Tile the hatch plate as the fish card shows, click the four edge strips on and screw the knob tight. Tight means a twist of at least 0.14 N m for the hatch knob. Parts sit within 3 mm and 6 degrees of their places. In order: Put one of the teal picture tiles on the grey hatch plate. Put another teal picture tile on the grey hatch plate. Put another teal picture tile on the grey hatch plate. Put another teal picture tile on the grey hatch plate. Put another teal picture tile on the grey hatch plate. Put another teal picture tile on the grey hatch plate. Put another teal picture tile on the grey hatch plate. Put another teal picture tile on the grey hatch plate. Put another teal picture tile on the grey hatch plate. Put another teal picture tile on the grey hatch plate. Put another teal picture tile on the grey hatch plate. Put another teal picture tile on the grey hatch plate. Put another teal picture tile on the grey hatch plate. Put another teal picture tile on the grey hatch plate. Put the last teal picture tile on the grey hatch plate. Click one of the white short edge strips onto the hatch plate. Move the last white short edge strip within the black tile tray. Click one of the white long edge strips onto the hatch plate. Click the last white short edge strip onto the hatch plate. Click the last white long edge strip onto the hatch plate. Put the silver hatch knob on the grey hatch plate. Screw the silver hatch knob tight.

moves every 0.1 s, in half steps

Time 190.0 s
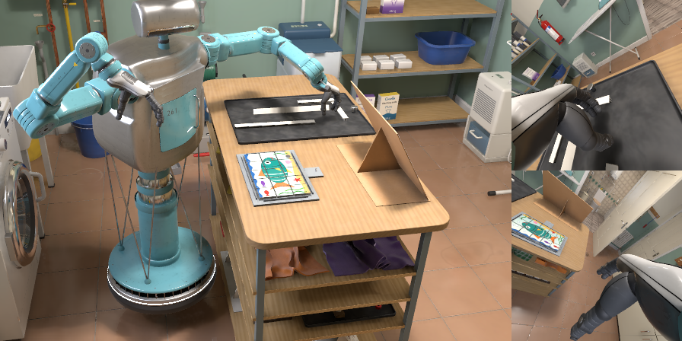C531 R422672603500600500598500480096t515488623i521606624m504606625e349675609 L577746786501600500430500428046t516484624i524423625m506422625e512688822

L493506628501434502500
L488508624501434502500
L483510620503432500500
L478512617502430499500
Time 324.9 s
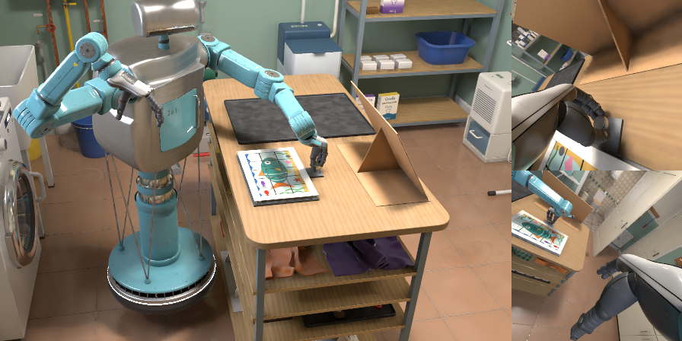C531 R422672603500600500598500480096t515488623i521606624m504606625e349675609 L556753684500600500445500416025t515474625i524435625m507434626e513698729

L499500498500508500500t500494498i499501499m499503498
L500500500500534500500t501489497i499504499m499506498
L500500500500562500500t501487496i499506498m499508497
L501500502500584500500i499507498e551498587
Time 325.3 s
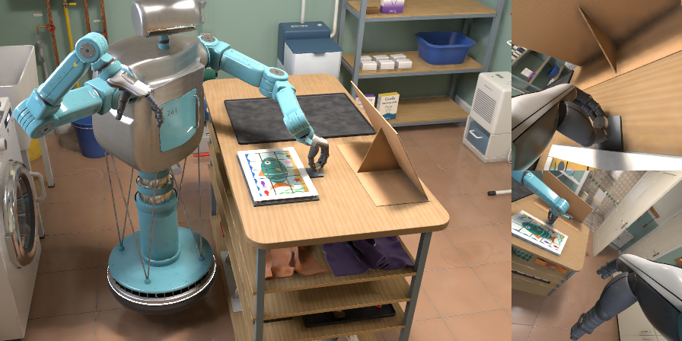C531 R422672603500600500598500481096t515488623i521606624m504606625e349675609 L556754684500600500423500437022t516472624i523435625m506434625e517699736

L500500500500598500500t500488497
L500500500500604500500
L500500500498604501500e533486600
L501500502498604501500
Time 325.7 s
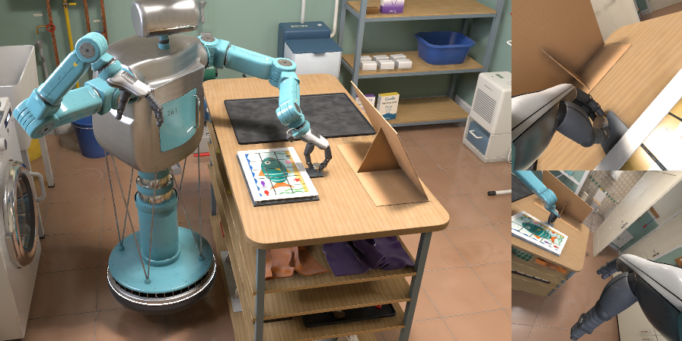C531 R421672603500600500598500481096t515488623i521606624m504606625e349675609 L555754684500600500400500505022t516472624i523436625m506435625e526697756

L503500500500606500500
L502500499500606500500
L502500499498604501500e506486565
L503500500498596501500
